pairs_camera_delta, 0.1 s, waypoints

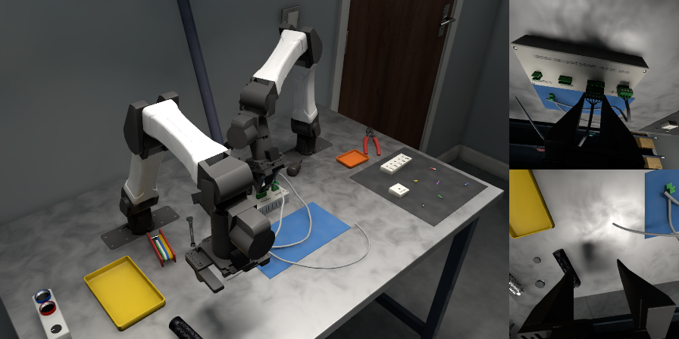R -78 195 910, -2 81 58, 79 -34 51, 75. L 20 45 1216, 24 93 29, 79 -36 50, 30. Camera 790, 0 -83 -56

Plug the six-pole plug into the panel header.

R: position x=+0 y=+0 z=+0 | L: rotation rx=+0.2 ry=+0.1 rz=-0.4 grip=-10
